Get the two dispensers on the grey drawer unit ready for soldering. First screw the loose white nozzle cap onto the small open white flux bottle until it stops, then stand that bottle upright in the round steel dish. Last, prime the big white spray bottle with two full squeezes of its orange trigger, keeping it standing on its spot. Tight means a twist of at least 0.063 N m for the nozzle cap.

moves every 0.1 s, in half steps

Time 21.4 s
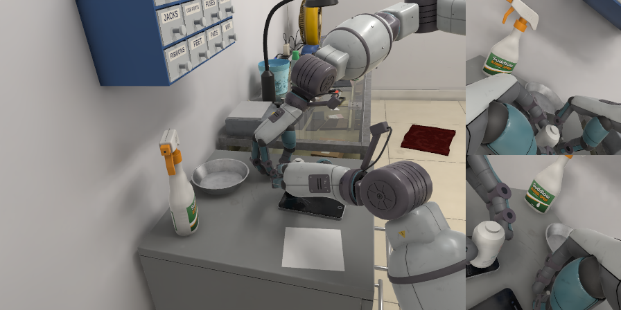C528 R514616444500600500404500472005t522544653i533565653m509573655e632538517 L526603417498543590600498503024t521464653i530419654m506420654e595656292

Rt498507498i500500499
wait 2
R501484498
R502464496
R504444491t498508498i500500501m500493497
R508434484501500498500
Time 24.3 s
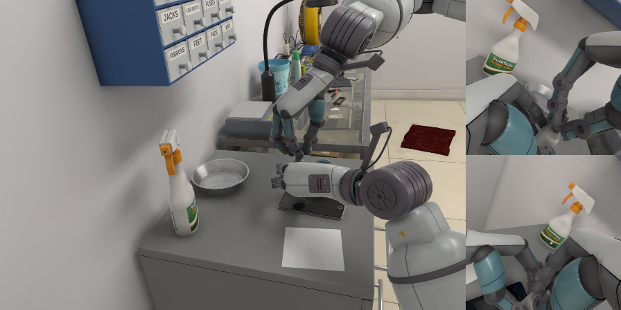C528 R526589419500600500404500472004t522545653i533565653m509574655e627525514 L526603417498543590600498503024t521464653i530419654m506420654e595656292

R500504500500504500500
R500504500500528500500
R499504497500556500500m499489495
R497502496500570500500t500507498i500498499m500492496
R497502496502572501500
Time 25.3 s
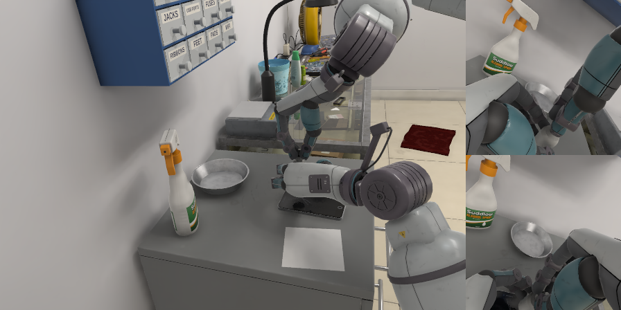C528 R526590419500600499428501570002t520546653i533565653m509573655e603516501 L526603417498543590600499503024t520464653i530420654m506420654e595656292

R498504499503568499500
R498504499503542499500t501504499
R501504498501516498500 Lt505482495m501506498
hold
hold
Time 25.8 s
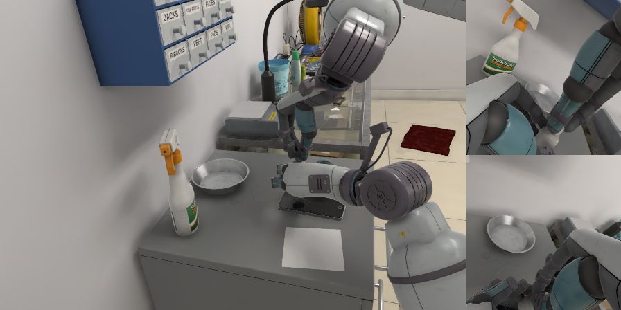C528 R525590419500600499448500586002t521546653i533565654m509573655e594514494 L526603417498543590600498503024t521464653i530420654m506420654e595656292

Rt500503499m499496498e497510501 Lt505478493i499514495m500507497
Rt500501500m500499500 Lt506469489i499520493m500510496
R500504500t500499500m500501500 Lt506467488i499521493m500511496
Ri500501500 Lt506467488
Rt500498500m500501500 Lm501511496
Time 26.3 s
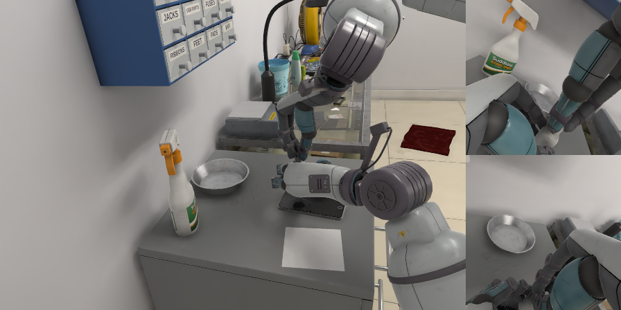C528 R525590419500600500448500586004t521546653i533566654m509574655e594515494 L526603417498543590600499503023t521464653i529420654m506420654e595656292

Ri500502500m500501500
Rt500495500i500504500m500503500
Rt500491500i501512500m500508499
Rt500491500i501515500m500509499
Rt500495500i500515501m500506500
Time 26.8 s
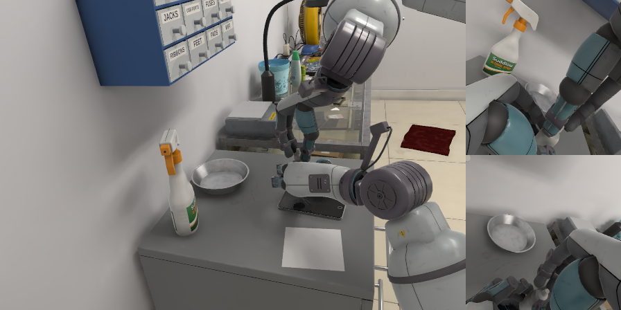C528 R525590418500600500448500586023t521537653i534578653m509582654e594515494 L526603417498543590600498503023t522463653i529420654m506421654e594656293

Rt500499500i500505501m500500501
Ri500499501m500496501
hold
Ri500497500
R500500500502494501500
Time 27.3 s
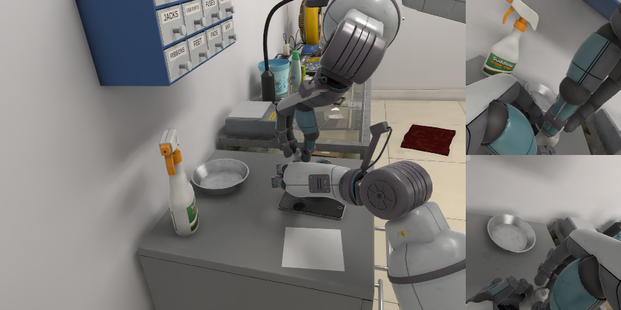C528 R525590418500600500448500585022t521537653i534579655m509579655e594515494 L526603417498543590600498503023t522463653i529420654m506421654e594656293

R502500501502464501500
R504502502500430500500e565510549
R506502505498412499500
R506502505498408499500e599522566
R503502504497408501500e598528558
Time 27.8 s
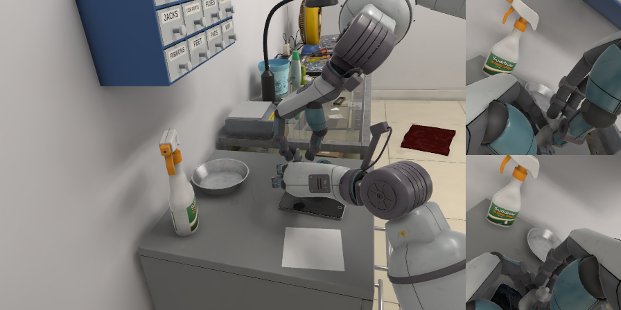C528 R526591419501600501406501534021t521537653i534579654m509579655e609517505 L526603417498543590600498503023t522463653i529420654m506421654e595656292

R501502503497410501500
R503502504497412501500
R503500504497416501500e566486524
R500500504496422500500
R498500504496430500500
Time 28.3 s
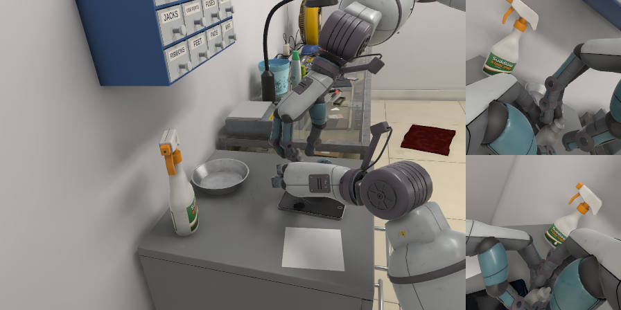C528 R527591419501600501408501460021t521537653i534579654m509579655e627517512 L526603417498543590600498503023t522463653i529420654m506421654e595656292

R498502504496436500500e515498505
R498502504497438501500 Lt504468488i500522492
R499500502498438499500
R499500502498438499500i500499500m500497499
R497502501498434499500t500504500i500496500m500494499
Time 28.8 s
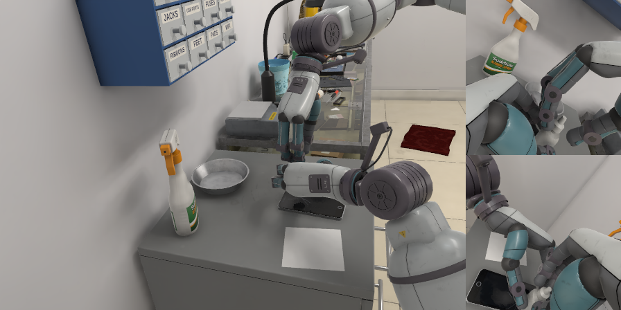C528 R527591420500600501440500420021t521537653i534578654m509579655e627519513 L526603417498543590600498503023t522463653i529420654m506421654e595656292

R497502501498428499500m500499500e455544491
R498500499498444499500i500495500
R500502500499474497500t500504500i500495500
R502500501501494498500i500495500
Rt500503500i500495500
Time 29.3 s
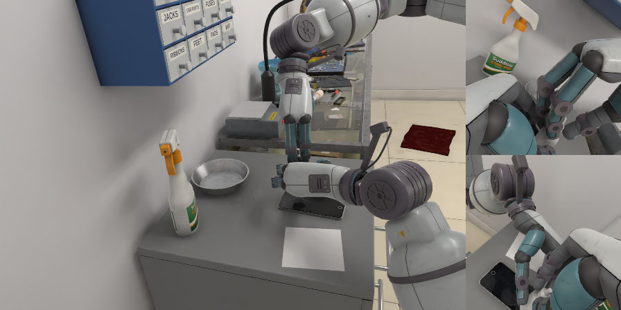C528 R526592420500600500474500404011t521543653i534571655m509578655e620526511 L526603417498543590600498503023t522463653i528420654m506421654e595656292

Rt500503500i500495500
Rt500504500i500495500
R500500500t500499500m500499500
Rt501509497i499495498m499493498
R500500500500506500500t502520492i497491495m499488495
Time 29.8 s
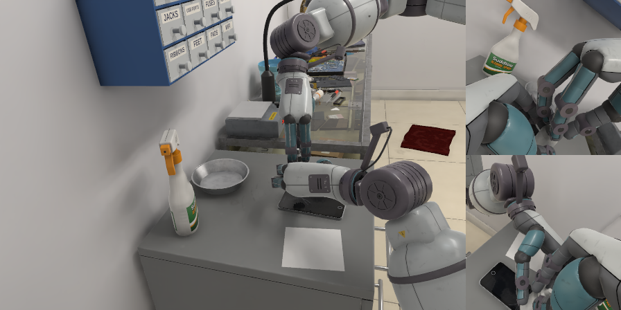C528 R526592420500600500473500404006t521544653i534566655m509576655e620525511 L526603417498543590600498503023t522463653i528420654m506421654e595656292

R500500500500534500500t504529488i497488494m499485493
R500500500500560500500t503525490i498490495m499488494 Lt503468488
R503498499499568502500t503522492i498491497m499488495e539460506
R504498497501564503500t503524491i498492497m499485494e531464505 Le500500500
R501500498502562501500t503528488i497490496m499483492
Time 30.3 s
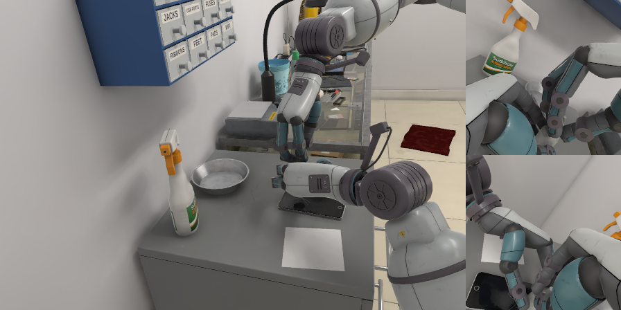C528 R527592420501600500433501426002t522548652i533563653m508577654e627518513 L526603417499543590600498503022t522463653i528420654m506421654e594656293

R501498498500562500500
R503502499500562500500t503528488m500481492e504492500
R501500498499564502500t503527488i498490495e494530504
R498500499500568500500e480542504
R498500499502574501500 Lt501468489i501523492
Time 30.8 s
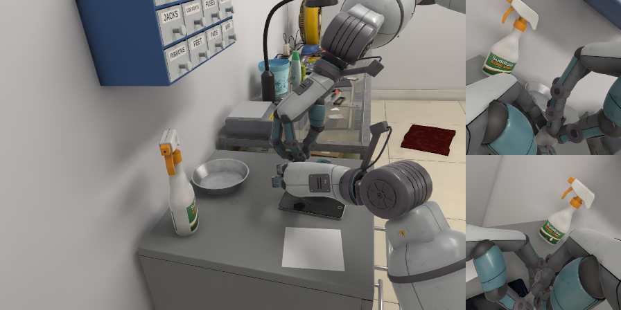C528 R527592420501600499402501482000t522549652i533561652m510578655e627519513 L526603417498544590600498503022t522463653i528420654m506421654e595656292

R500500496502578501500e449496481
R501500494502580501500
R499500497501580498500
R498500499501580498500e418478454
R499502497501580498500
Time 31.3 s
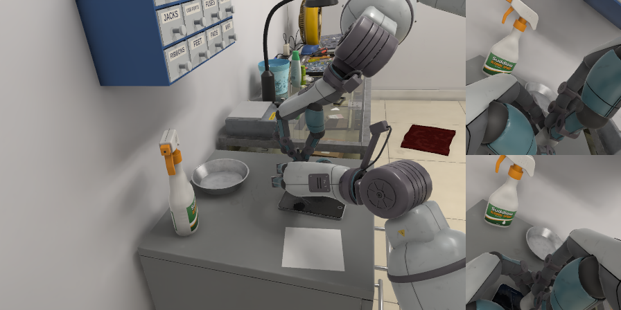C528 R526592419499600499414500552000t522549652i533560652m510578655e610515505 L526603417498544590600498503023t522464653i530420654m507421654e594656293

R499502497504580497500
R499500497504578497500
R499500497502558496500
R500500500502528496500
R502498501501508498500
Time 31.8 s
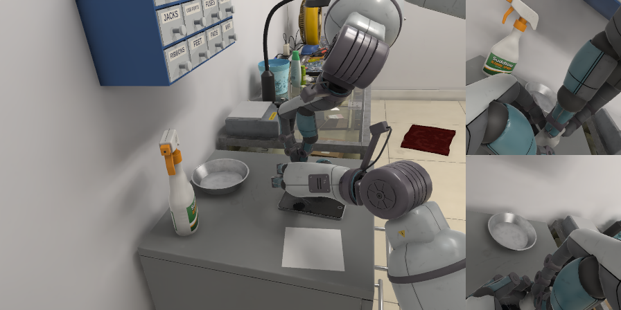C528 R526592418500600500448500586000t522548652i533560652m510578655e594512493 L526603417498544590600498503023t521464653i530421654m507421654e595656293

Rt501520492i498494498m498483493
Rm498484493 Lt504467488i499521492m500509497
Rt500510497i499497499m499492497
Rt500501500i500500499m501500500
Rt500500499i500501499m501501500
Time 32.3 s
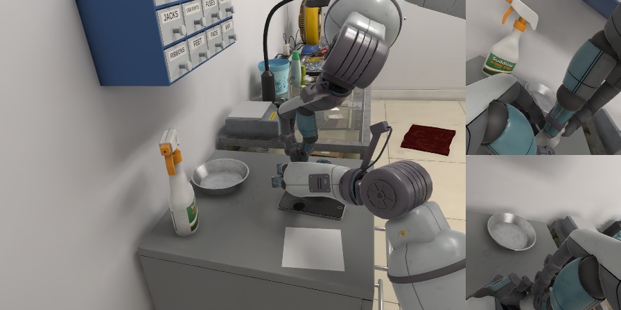C528 R526592418500600500448500586002t522547652i533561652m509579655e594512493 L526603417498544590600499503023t521464653i529421654m507421654e595656292

Rt500500499
Rt500500499i500501500m500500499
Rt500499500i500502500m500501500
Rt500494501i501508501m500504500
Rt500492501i502514501m500505499
Ri500519502m500505499
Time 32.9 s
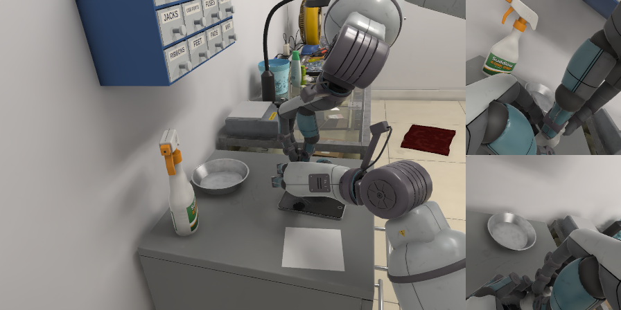C528 R526592418500600500448500586013t522542652i534567652m510583655e594511493 L526603417498544590600499503023t521464653i529421654m507421654e595656293

Rt500495500i500519502m499501499
Rt500498500i498512502m499498500
Ri500500501m500496500
Rt500499501i500495501m500496501
Rm500497500
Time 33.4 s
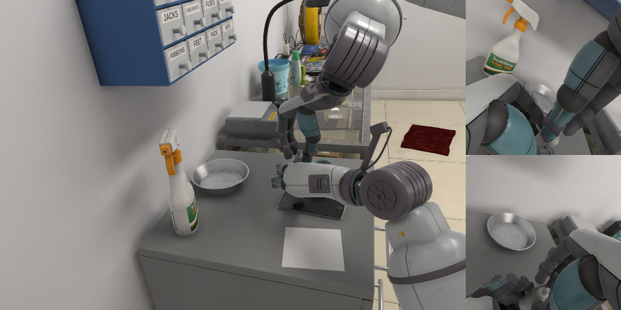C528 R526592418500600500448500586024t522537653i534582655m509582654e594511493 L526603417498543590600498503023t521464653i529421654m507421654e595656292

Ri500497500m500497500
hold
hold
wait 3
R502500501500476500500 Lt505467488
R502500501500436500500
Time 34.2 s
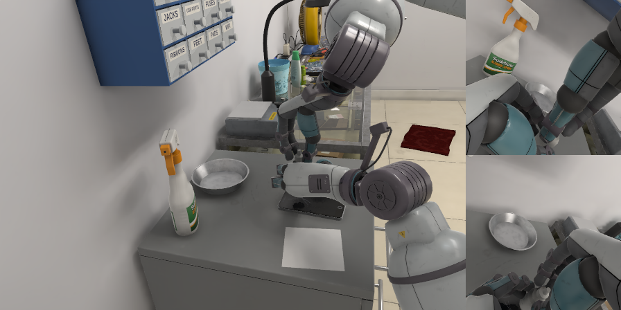C528 R526592418500600500443500582022t521537653i534579655m509579654e596511494 L526603417498543590600498503023t521464653i529421654m507421654e595656292

R503500504500410500500
R504500504500402500500e602518569
R503498504497404501500
R503500504497408501500e596532555
R500500504497414501500
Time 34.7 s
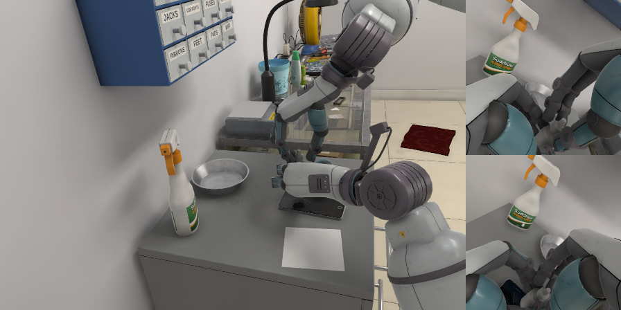C528 R527592419501600501401501513022t521537653i534579655m509579654e618515508 L526603417498543590600498503023t521464653i529421654m507421654e595656292

R500500504497422501500e561508526
R498498504497428501500
R499498502497432501500
R498500504497436501500e518514509
R498500504498438499500
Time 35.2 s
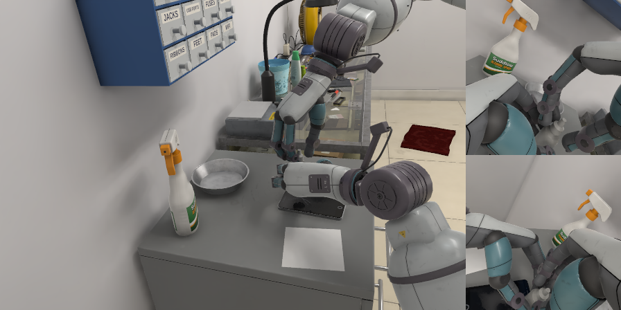C528 R527592420500600501414501450022t521537653i534579655m509579654e628516513 L526603417498543590600498503023t521464653i529421654m507421654e595656292

R499502502496438498500
R497500501498438499500e484534501
R497500501498436499500
R497500501498434499500t500503500i500497500m500497500
R496500500498426499500t500505500i500494500m500495500
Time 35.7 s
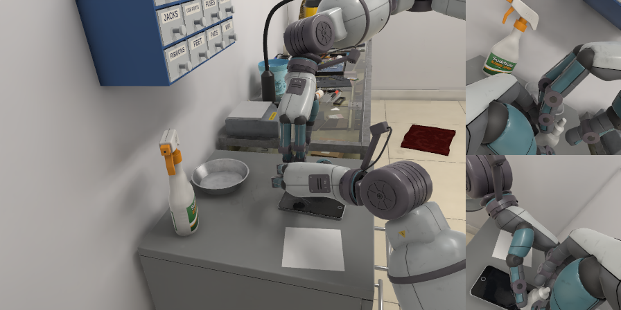C528 R526592420500600501455500410021t521537653i534579655m509579654e624524513 L526603417498543590600498503023t521464653i529421654m507421654e595656292

R496500500499424497500t500505500m500495500 Lt506467487
R498500499499448497500t500505500i500494500m500495500
Rt500505500i500494500m500495500
Rt500503500i500494500m500500499
Rt500506498i499497499m500497499
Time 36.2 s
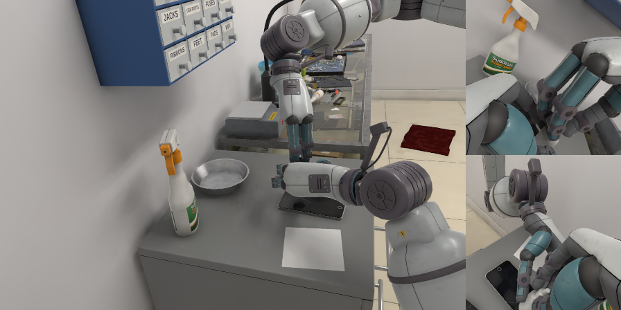C528 R526592420500600500491500400009t522542654i534571655m509573655e616527510 L526603417498543590600498503023t521464653i529421654m507421654e595656293

Rt502519493i498492496m499491496
Rt503525491i497489495m499488495
R500500500500504500500
R500500500500522500500m499488495e520502510
R503500499500542500500i498489496 Le498498499
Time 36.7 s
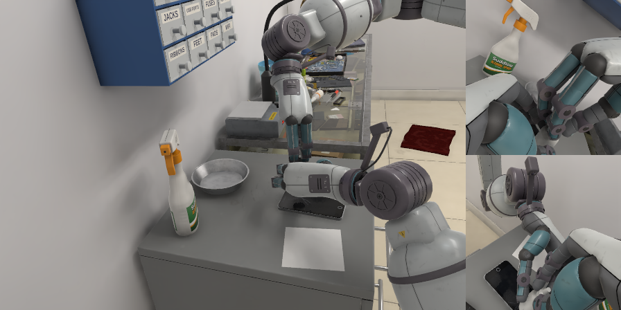C528 R526592420500600500484500401006t522545653i534570654m509573654e617527510 L526603417498543590600498502023t522463653i529420654m507421654e594656293

R503500499500540500500t503524491i498488496m499487494
R503498499499528502500t503527489i497486495m499485493
R501502498500520500500t504530487i497486494m499484492
R500502500500518500500t504532486i497485494m499483492
R500500500500518500500t504529488i497487494m499484492
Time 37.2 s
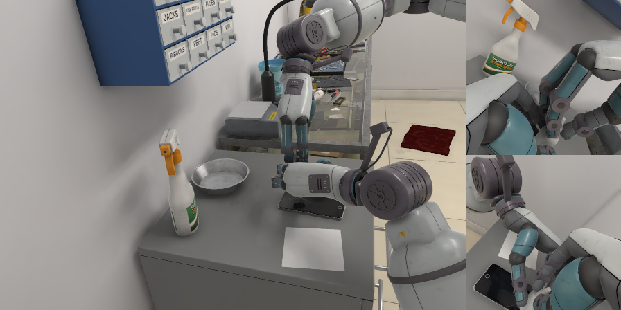C528 R526592420501600500459500409004t521546653i534568654m508573654e623524512 L526603417498543590600498502023t522463653i529420654m507421654e595656292

R503498499500522500500t503522492i497491496m500487494
R503500499500534500500t503525490i497490495m500486493e520488505
R500500500502548501500t503523491i497490496m500486494
R502500501500556500500t504527490i497488496m499484493
R503500499499558502500t505530488i497487495m498482492
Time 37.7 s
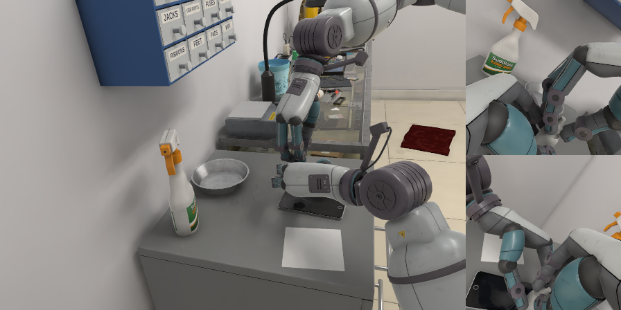C528 R526592420501600500430501429005t520546653i534568654m510574655e627518513 L526603417499543590600498502023t522463653i529420654m507421654e595656292

R504500497502558501500t506531487m498481491e510474498
R503500499502558501500
R501502498500558500500
R501502498500558500500
R501500498502558501500e473488487
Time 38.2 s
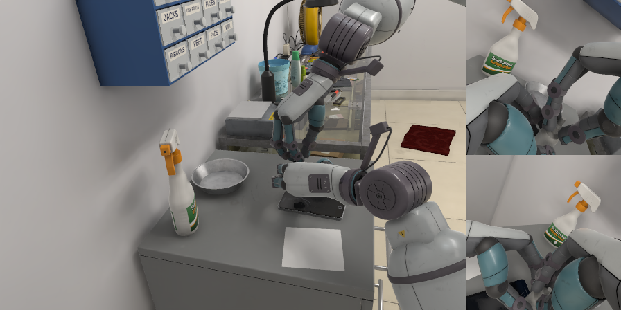C528 R527592419501600499404500473003t516546652i534566653m509575655e627513511 L526603417499543590600498502023t522463653i529420654m507420654e594656292

R500500500500490500500t511531487m498479490 L500500500500500500500t505468489m500510496
hold
hold
R500500500t512531487 L500500500
hold
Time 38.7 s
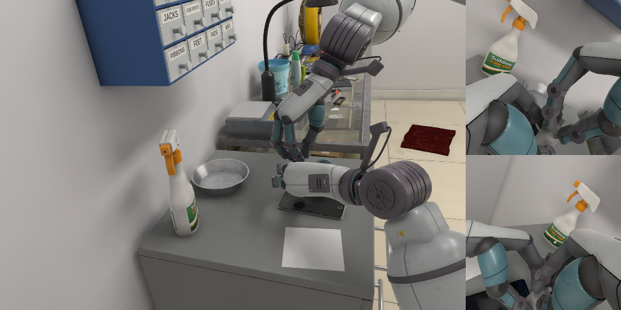C528 R527592419500600499405500468003t517547652i534566653m507574655e627512511 L526603417499544590600498502023t522463653i529420654m506421654e594656292

Lt503476492i500517494m500508497
Lt501492498i500506498m500503499
Rt513531487 Lt500501500i500499500m500499500
R500500500
Lt500501500m500499500
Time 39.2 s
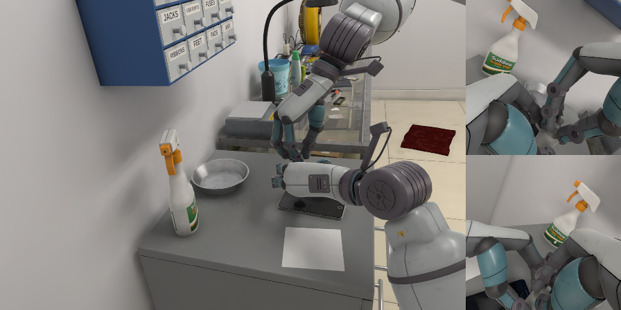C528 R527592419500600499405500469002t521547653i534568654m507572654e627512511 L526603417499543590600498502027t521466653i529418655m506419654e594656292

Rt509530487i496485494 Li500500499m500499500
Rt501524490i496487495m501489495 Lt501502500i500498500m500497500
Rt500521492i497489496m502491496 Lt501507500i500493500m500494500
Lt501511500i500489500m500490500
Rm501490495 Lt500511500i500491500m500491500
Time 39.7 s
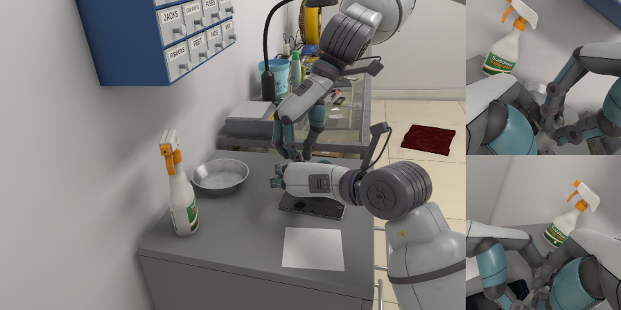C528 R527592419501600499405500469004t524547653i535571655m508571654e627512511 L526603417499543590600498502039t522472653i529411654m506413654e594656292

Lt499505500i500496500
hold
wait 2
L501498498
L503492481
L505484464
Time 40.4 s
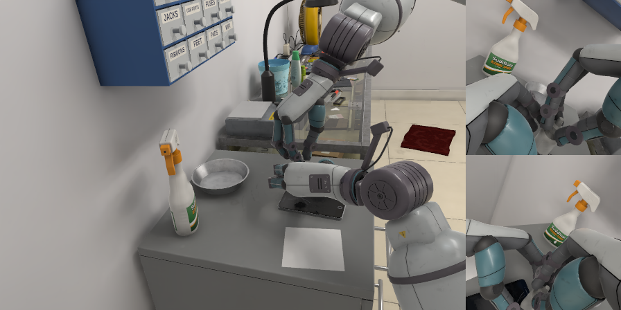C528 R527593419501600499405500469004t524547653i535570655m509571654e627512511 L526602416499544590600498502049t521477653i529407654m506407654e594656291

L506478449496502504500
L503476445491504509500
Rt502521491m499488494 L494488463483504516500e457476452
R497500501 L488500485476506521500e447472462
R490498506502504505500e499510502 L483508498472508524500
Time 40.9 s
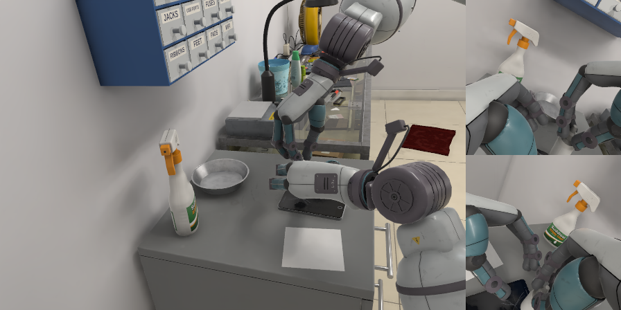C528 R527592419501600499405500469003t525547653i535570655m508571654e627512511 L525599405496553585600510499049t521477653i529407654m506407654e587651280

R481496511504508511500e499510502 L483510498472510524500
R475494514505510516500 L483508498472508524500
R466492519505512521500 L483506498472508524500
R454492524505516525500 L483504498472508524500
R444494530506520528500t502522491i496488495 L481504497472508524500
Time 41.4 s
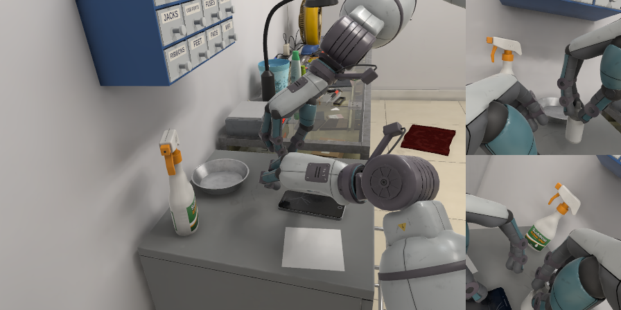C528 R519591423488599503403489477003t525547652i535570655m508570654e627515512 L521602405489570571595528487049t521477653i529407654m506407654e573644275

R430496536504524527500t503526489i496486494m500487493e477528497 L479502496474508525500
R418500542502526523500t503529488i496485494m500485493e469532495 L479502494474508525500
R410506544499526520500t503530487i496484493m500485492e462532492 L479500494472510524500
R411510543497524514500e457526487 L478500495472508524500
R424518536495518502500e457514483 L478498495472508524500
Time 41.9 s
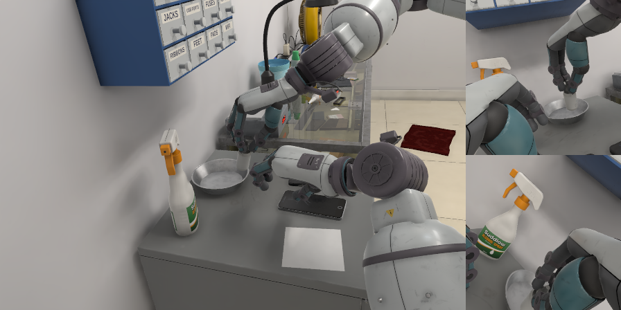C528 R499591434470595510405470498003t525547652i535571655m508570654e618522510 L515603403476581553585544471049t521477653i529407654m506407654e562634271

R442526527494512486500e455494478 L479500494472508524500
R460526518493506479500e463486479 L479494494474508525500
R473520509491502478500e468484479 L478492495474508525500
R484520505492500480500e478492487 L478492495472508524500
R487514504495500484500e481492488 L475488496473508522500
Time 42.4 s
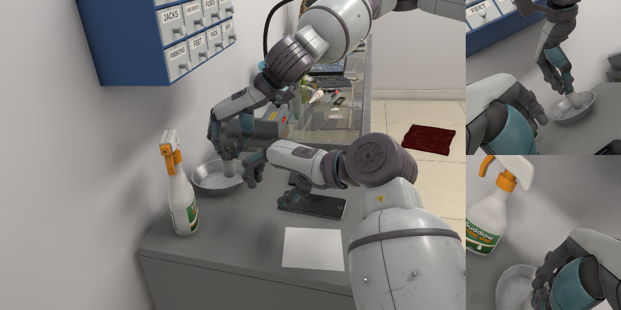C528 R487598440486599505401486507003t525547652i535571654m508570654e609519505 L507602400458585532569553451049t521477653i529407654m506407654e551625269

R490512502496500487500t503527489i496485495 L476490495473510522500
R492506503497500492500t502522492i497488496m500488494 L476490495472510524500
R497504501498500495500t502521492 L478488495474508525500
Rt500520492m499489494 L477486497474508525500e465462494
R500500500m499491495 L477486497472508524500e465458494
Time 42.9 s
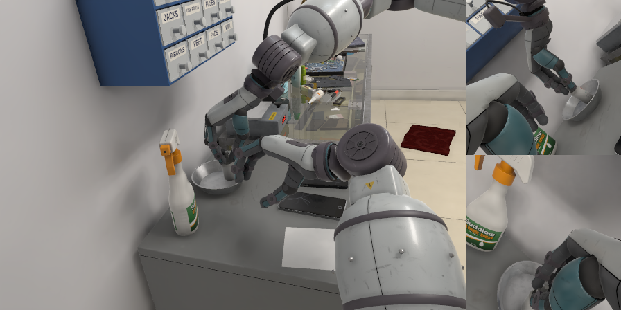C528 R486600440494600502400494507003t528547653i535572655m509568653e606519503 L501599399443580517554553435049t521477653i529407654m506407654e543615267

L476482499472508524500e468460497
L476478499474508525500e473460500
L476480499472508524500
L476480499472508524500
L478480500473508522500
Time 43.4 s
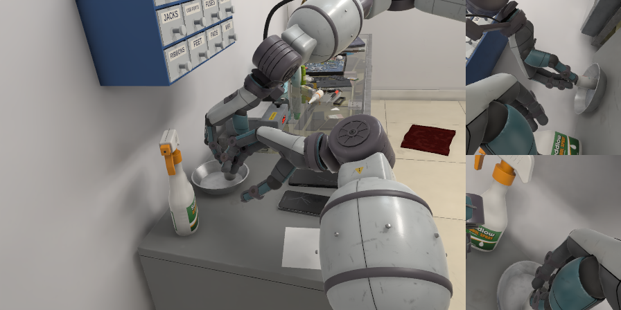C528 R486600440494600502400494507002t528547653i535572655m508568652e606519503 L493593398424565502536543417049t521477653i529407654m506407654e535605266

Rt497520492m500493497 L479478498475508523500
L480476499474508525500
L480476499472508524500e478458495
L482476500472508524500e478456495
L482474500475508523500e480460495
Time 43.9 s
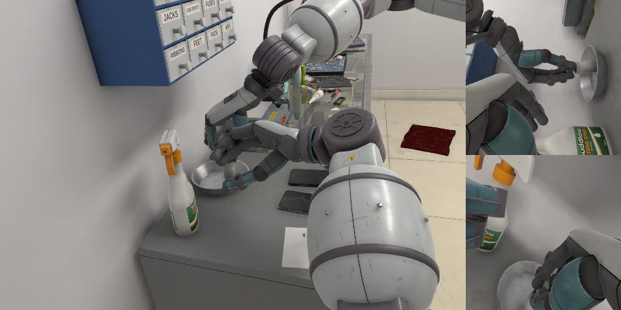C528 R486600440494600502400494507002t528547653i535572655m508568653e606519503 L487586397411546494521528406049t521477653i529407654m506407654e530594266

L483476498476508521500
L485476499477508520500
L487480500479506519500
L488484501483504516500
L489486499487504513500
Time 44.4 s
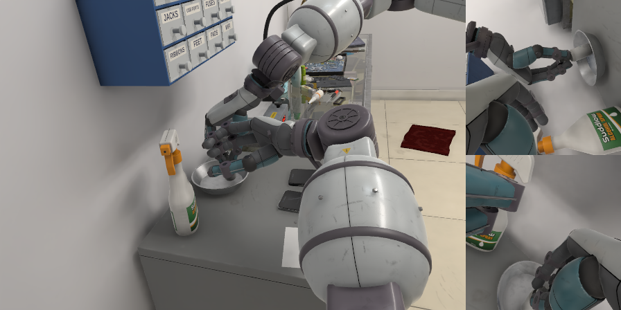C528 R486600440494600502400494507002t528547653i535572655m508568653e606519503 L483579397404527492511511401049t521477653i529407654m506407654e526587265

L492490498489504508500
Rt496520492 L495492497492502507500
hold
hold
L500500500
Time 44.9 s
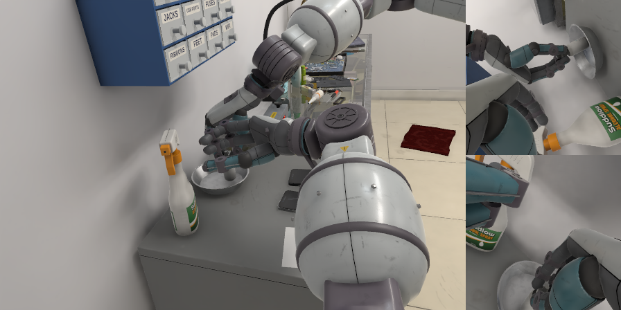C528 R486600440494600502400494507002t527547653i535572655m508568653e606519503 L481577397403521492509506401049t521477653i529407654m506407654e526585264

hold
hold
R498500504495500502500
R497502505489500504500
R496502507487500504500
R496502507487500504500 L499500502
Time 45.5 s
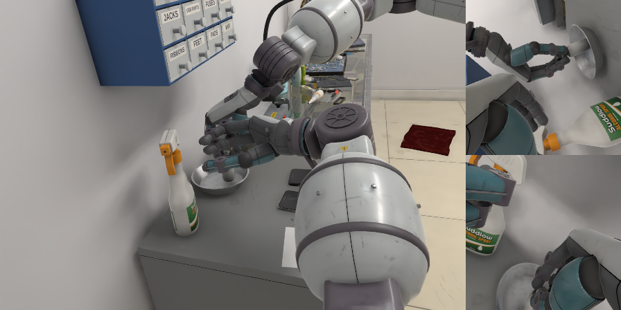C528 R485600440491599495401492507002t527547653i535572655m508568653e608521505 L481577397403522492509506401049t521477653i529407654m506407654e526585264

R498504504490500502500
R499508502
R500508500
R500508500
R500508500
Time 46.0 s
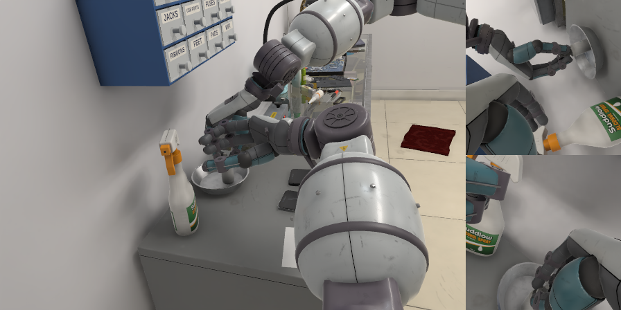C528 R485602441491599492401492508002t527547653i535572655m508568653e609522506 L481577397403522492509506401049t521477653i529407654m506407654e526585264

R500508500
R500500500t498524490i496485494m500491495
hold
hold
hold
hold
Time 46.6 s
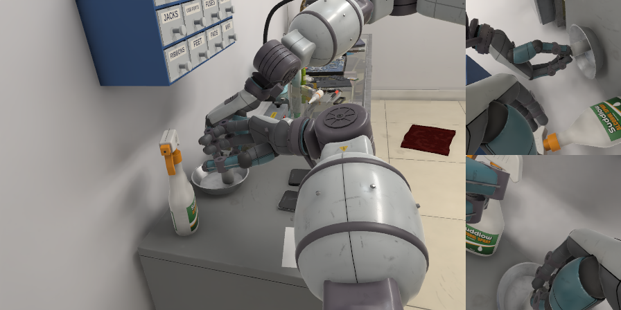C528 R485602441491599492401492508002t527547652i535572655m508568653e609522506 L481577397403522492509506401049t521477653i529407654m506407654e526585264

hold
Rt498514495i498491497m500495498
Rt500502500i500498500m500499500
Rt500499500i500501500m500501500
hold
Rt499500499i499501499m500501499
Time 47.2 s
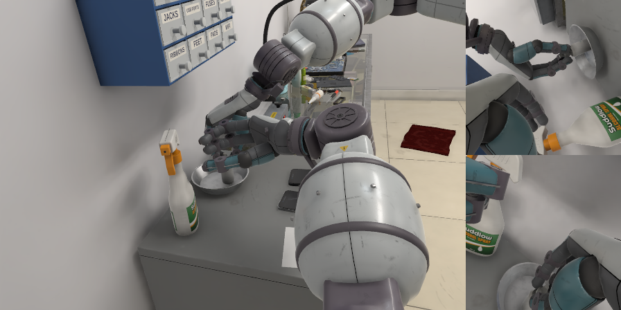C528 R485602441491599492401492508006t528545653i536574655m507569653e609522506 L481577397403522492509506401049t521477653i529407654m506407654e526585264

Rt499499500m500501500
Rt499496500i499504500m500505500
Rt497491500i499508499m501511501
Rt496490500i499509499m502515501
Rt496493500i499506499m502511501
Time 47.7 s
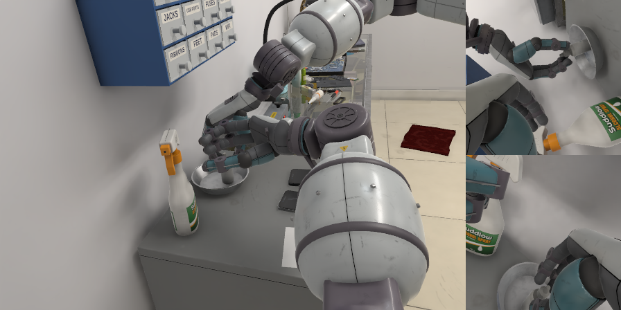C528 R485602441491599492401492508025t524536653i534582654m509582654e609522506 L481577397403522492509506401049t521477653i529407654m506407654e526585264

Rt497497501i499501501m501503501
hold
Ri500498500
Rt499500500m500499500
Rm500499500
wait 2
Li500499500
Lt500506501i499492502m500509496
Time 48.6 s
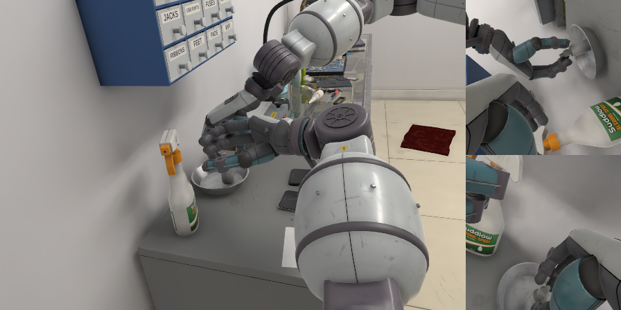C528 R485602441491599492401492508026t522535654i534582654m509582654e609522506 L481577397403522492509506401050t521477653i529407654m506408654e526585264

Lt500519502i496482502m501526479
Lt500530500i493471500m502537454
Lt500530498i493472497m502526452
Lt501520497i496481496m501513465
Lm501501483
